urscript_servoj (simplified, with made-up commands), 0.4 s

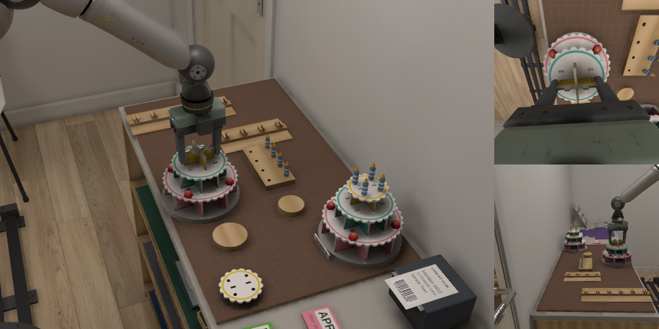R joints 10 38 -1 90 1 52 74, 598 -106 142, -1 0 -100, 100 8 -1, 71. Torso joints 532. Base. Camera 268 -1200 1004, 30 73 -62, 93 -37 1
servoj([0.1711, 0.6630, -0.0208, 1.5775, 0.0098, 0.9072, 1.2977])
rq_move(90)
set_torso([0.532])
set_base([0.000, 0.000, 0.0000])

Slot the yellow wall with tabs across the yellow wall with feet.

servoj([0.1712, 0.6613, -0.0209, 1.5797, 0.0103, 0.9057, 1.2972])
rq_move(55)
set_base([0.000, 0.000, -0.0001])
